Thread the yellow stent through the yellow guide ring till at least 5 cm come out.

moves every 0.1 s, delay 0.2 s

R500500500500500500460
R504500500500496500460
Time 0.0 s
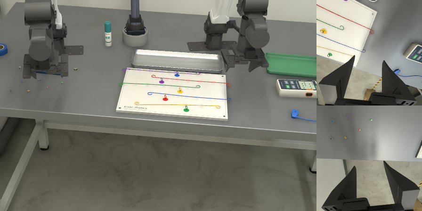C537 R418702552500600503599500512075 L565703570499600502599501512075

R510501500499491500460
R518503499498486500474
R526505498498482500500
R531505498499481500500
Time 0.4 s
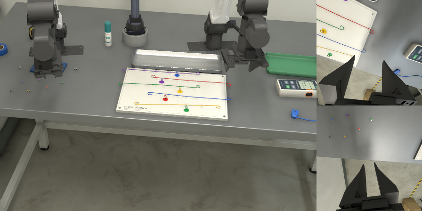C537 R421702551500600502598500522019 L565703570499600502599501512075

R532505499499480500500
R533505498499480500500
R533505499498480500500
R534506498498480500500
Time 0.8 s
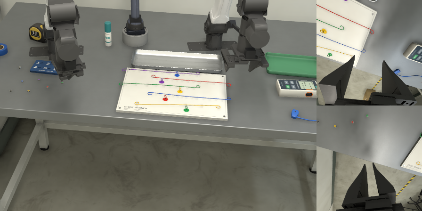C537 R433704551500600501589499546019 L565703570499600502599501512075

R534505498498480500500
R534505497498480500500
R534505498498480500500
R534505498498480501500
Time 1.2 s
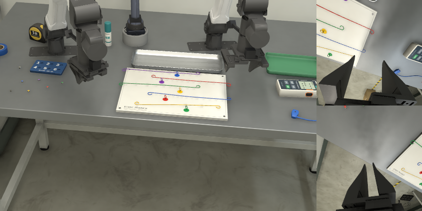C537 R446706551501600498574500567019 L565703570499600502599501512075

R534505498498480501500
R533505499499480500500
R531506501499480500500
R531506502499480501500
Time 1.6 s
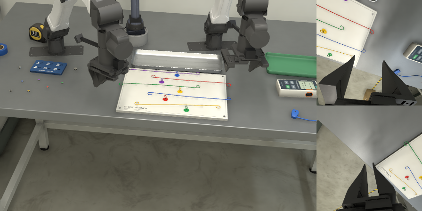C537 R459707551502600496554502584019 L565703570499600502599501512075

R532506502499480501500
R534506500499480500500
R534507500499480500500
R533508500499480500500
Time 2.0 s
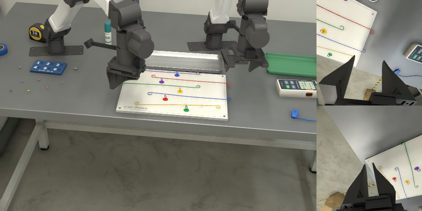C537 R471709552503600495531504595019 L565703570499600502599501512075

R532510501499480501500
R532511500499480501500
R532511500499480500500
R531512500499480500500
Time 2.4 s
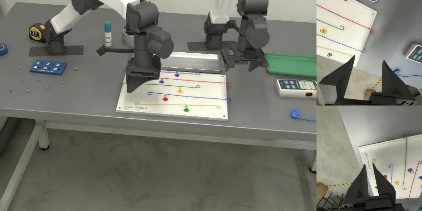C537 R485713552505600494502506600019 L565703570499600502599501512075

R529513500499481500500
R524516501500484501500
R516517501500487501500
R509513501500491500500
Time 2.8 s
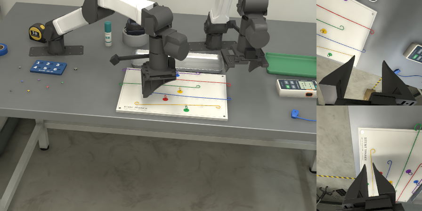C537 R494717552507600493482508598019 L565703570499600502599501512075

R505505500499494499500
R503500500
R502496501
hold
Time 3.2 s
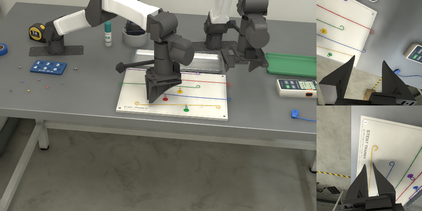C537 R496720552507600493473508596019 L565703570499600502599501512075

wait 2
R498505501501503500500
R495513502503506500500
R497513503504507500500
R498508501503507500500
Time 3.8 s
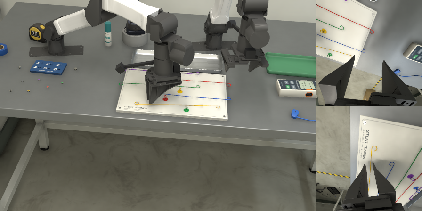C537 R496723552506600495477506597019 L565703570499600502599501512075

R499507499502505500500
R498510499502503501500
hold
R498508500
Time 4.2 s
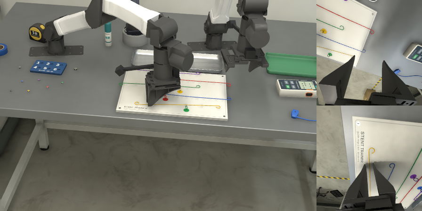C537 R495725552506600497483504598019 L565703570499600502599501512075

hold
hold
hold
R498509500502501501481
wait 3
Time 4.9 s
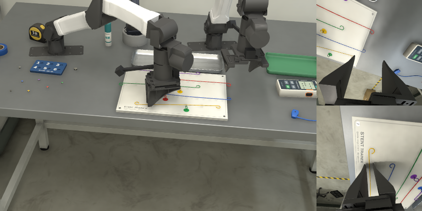C537 R495725553506600499483502599002 L565703570499600502599501512075

R501502495499499499500
R502493494498496496500
R506483494498493493500
R510471495498491490500
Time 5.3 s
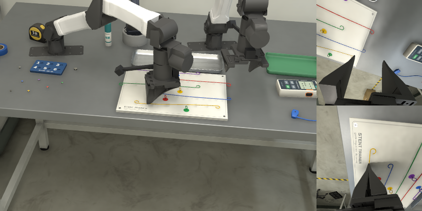C537 R495724553506600499482502598000 L565703570499600502599501512075

R521464499497488487500
R534460504496486483500
R541464510497485481500
R544473517498484482500
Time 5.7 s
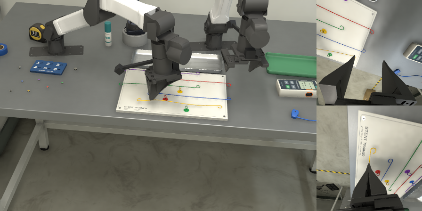C537 R500716553519598499470507595000 L565703570499600502599501512075

R544485523501484484500
R543495527503484487500
R537502528505485490500
R529509525505487493500
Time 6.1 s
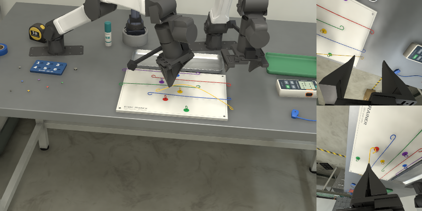C537 R516708559540592505454515588000 L565703570499600502599501512075

R517513518506489495500
R506511509504492496500
R501509505503495497500
R499509503502497499500
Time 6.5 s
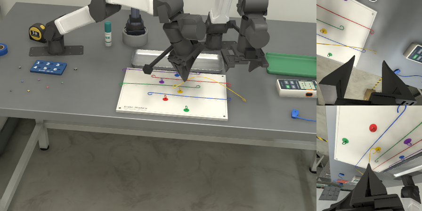C537 R525710567546587518442515580000 L565703570499600502599501512075

R500504501
hold
hold
hold
